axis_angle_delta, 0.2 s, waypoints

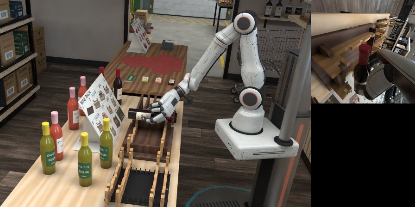R 543 -173 125, 79 -39 -46, 27 91 -31, 49, tips 24 30 177, 34 100 178, 9 101 178, -15 61 79, -31 60 72. Base. Camera 849 1362 897, -20 -89 -41, -98 19 6

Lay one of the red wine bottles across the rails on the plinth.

position: -0.5 0.0 -1.9; rotation: 0.68 0.22 -0.70 1.4; gripper: 3.5; thumb: 0.0 4.1 -1.3; index: -0.3 -2.0 -0.5; middle: -0.1 -2.2 -0.7; ring: 0.0 0.0 0.0; little: 0.1 -0.1 0.0
base: 0.0 0.0 0.0
